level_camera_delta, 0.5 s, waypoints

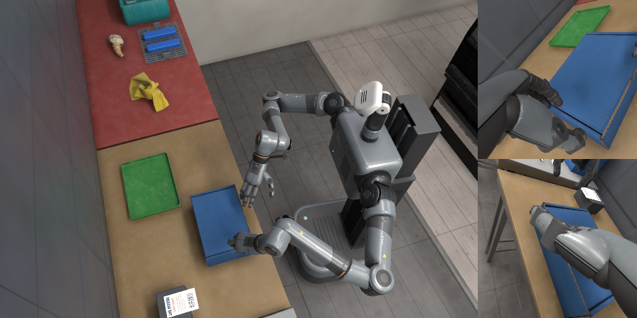R 51 1386 790, 5 100 3, -50 5 -86, 50, tips 94 75 65, 33 142 98, 6 143 111, -19 117 116. L 5 1355 531, 5 99 13, 97 -2 -25, 52, tips 35 -20 124, 27 -83 125, 6 -94 125, -13 -40 69. Base. Camera 2343, -2 83 56, 100 2 0

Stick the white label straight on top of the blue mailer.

R420500530506474506501t500500500i500501500m500500500r500500500 L450530430495480536501t482516500i499514500m500518499r500500498 B500500500
